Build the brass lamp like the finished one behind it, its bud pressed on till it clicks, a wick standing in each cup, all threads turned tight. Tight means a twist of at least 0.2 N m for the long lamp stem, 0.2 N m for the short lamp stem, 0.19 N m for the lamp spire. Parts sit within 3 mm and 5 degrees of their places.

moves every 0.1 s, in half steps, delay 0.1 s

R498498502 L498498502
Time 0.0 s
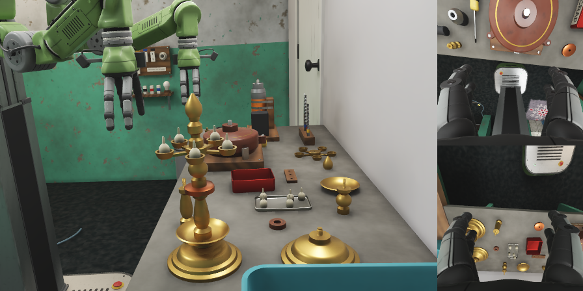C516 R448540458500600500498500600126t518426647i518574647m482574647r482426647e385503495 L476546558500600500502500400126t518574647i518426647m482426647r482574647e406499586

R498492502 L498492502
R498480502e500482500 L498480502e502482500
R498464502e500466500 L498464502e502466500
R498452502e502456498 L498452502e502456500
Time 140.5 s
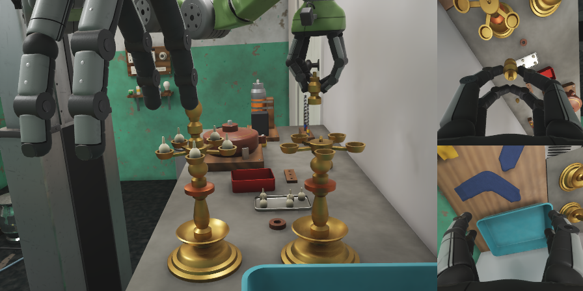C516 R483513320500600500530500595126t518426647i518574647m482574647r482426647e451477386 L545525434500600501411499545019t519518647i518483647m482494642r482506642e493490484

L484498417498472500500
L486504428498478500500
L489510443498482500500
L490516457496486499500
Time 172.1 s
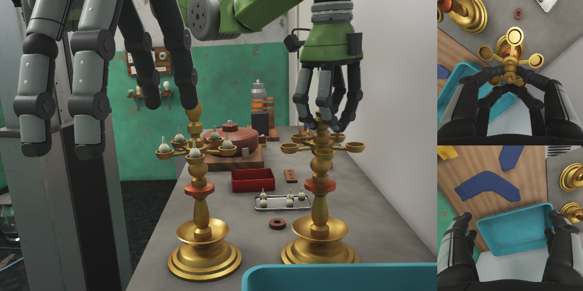C516 R483513320500600500530500595126t518426647i518574647m482574647r482426647e451478386 L542536401500600500583500556017t519515644i518483645m482496645r482504645e499491463

L484502499500582500500i500555452m500552442
L484506501500586500500
L483506503500576500500
L485506505500560500500
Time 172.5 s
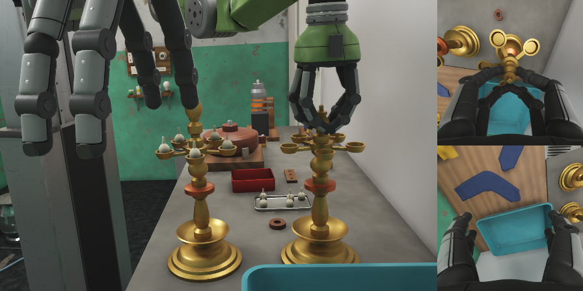C516 R483513321500600500530500595126t518426647i518574647m482574647r482426647e451478386 L540536400500600500600500500016t518515644i518483645m482496645r482504645e498490463

L487506505500548500500
L489506506500542500500
L489506506500540500500
L488506508500540502500
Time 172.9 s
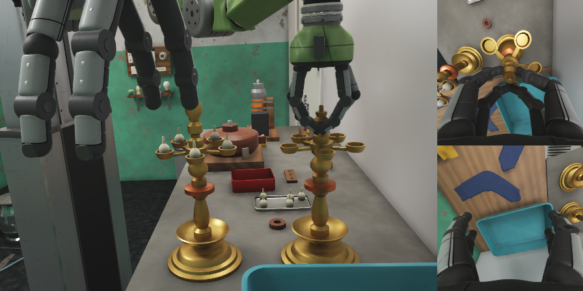C516 R483513320500600500530500595126t518426647i518574647m482574647r482426647e451478386 L538536400501600500593499465016t518515644i518483645m482496645r482504645e496489464

L488506508500540502500
L488506508500538500500
L488506508500538500500
L488506510500540502500
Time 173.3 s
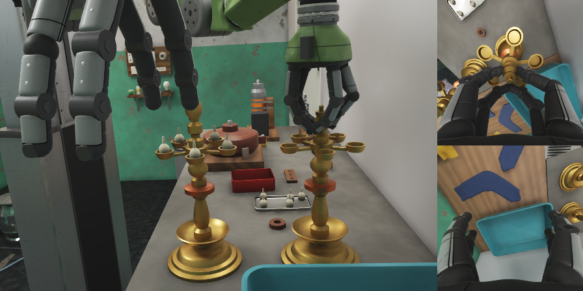C516 R483513320500600500530500595126t518426647i518574647m482574647r482426647e451478386 L537536401501600500579499438016t518515644i518483645m482496645r482504645e495489465

L488506510500540502500
L488506510502538500500
L490506510502538500500
L489506512500540502500
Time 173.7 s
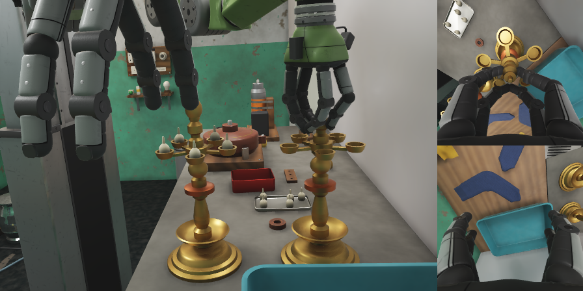C516 R483513320500600500530500595126t518426647i518574647m482574647r482426647e451478386 L536536401501600500557499418016t518516644i518483644m482496645r482504645e494488466

L489506512500540502500
L489506512500538502500
L491506513500538502500
L491506513502540502500
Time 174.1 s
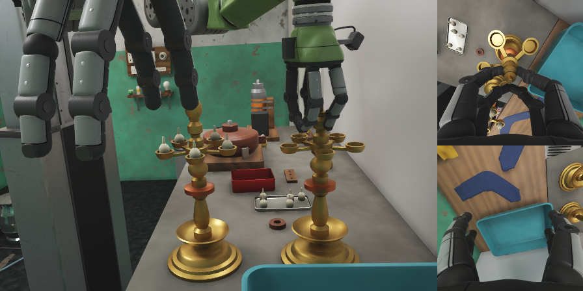C516 R483513320500600500530500595126t518426647i518574647m482574647r482426647e450478386 L535536403501600499530499405016t518516644i518483644m482496645r482504645e494488467

L491506513502540500500
L491506514500538500500
L493506515500538502500
L493506515502538502500
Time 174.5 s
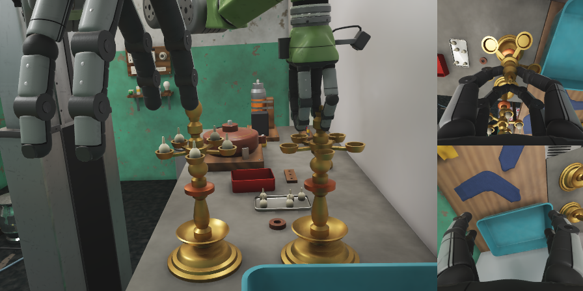C516 R483513320500600500530500595126t518426647i518574647m482574647r482426647e450478386 L535536404501600499500499400016t518516644i518483644m482496645r482504645e493487469

L493506513502538500500
L495506513502540500500
L495506515502540502500
L495506515502538502500
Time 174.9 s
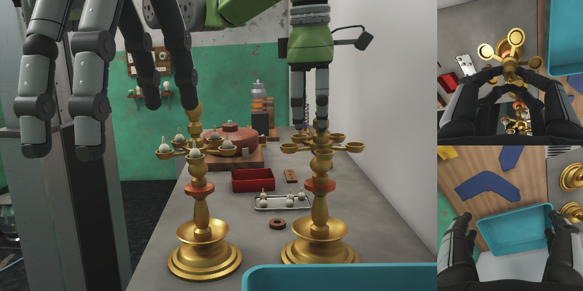C516 R483513320500600500530500595126t518426647i518574647m482574647r482426647e450478386 L535536405501600499471500404016t518516644i518483644m482496645r482504645e492486470

L495506513500526502500
hold
hold
hold
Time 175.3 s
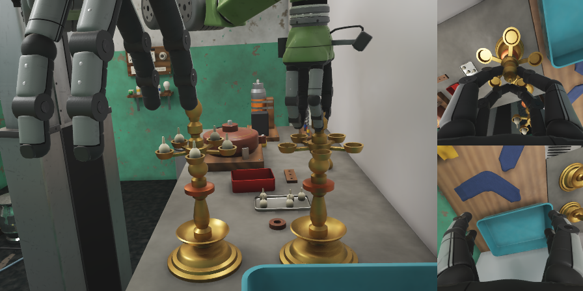C516 R483513320500600500530500595126t518426647i518574647m482574647r482426647e450478386 L535536406501600499456499410016t518516644i518483644m482496645r482504645e492486471

L499498504500500500500
hold
hold
hold
L497498504
